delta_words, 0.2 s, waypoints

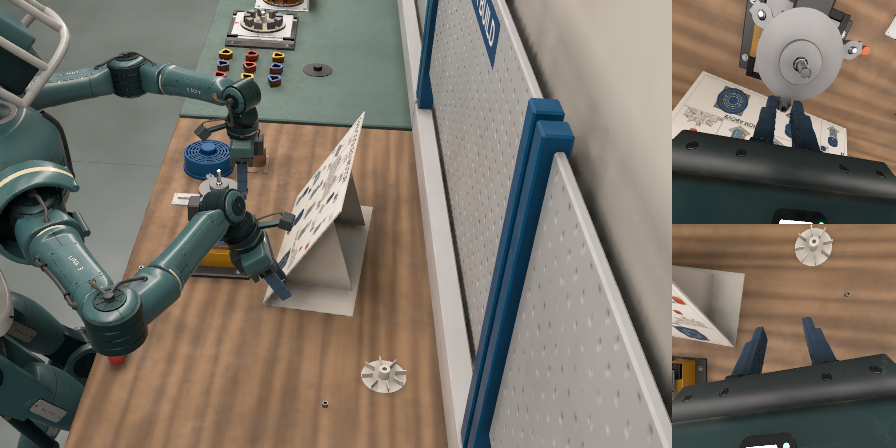R -44 1027 1261, 49 87 11, 22 0 -98, 45. L -145 1021 1594, 0 100 0, -6 0 100, 18. Base. Camera 1211, 3 57 82, 100 -6 0

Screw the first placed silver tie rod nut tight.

R right 0 ccw 1 L right 1 ccw 28 B500500500
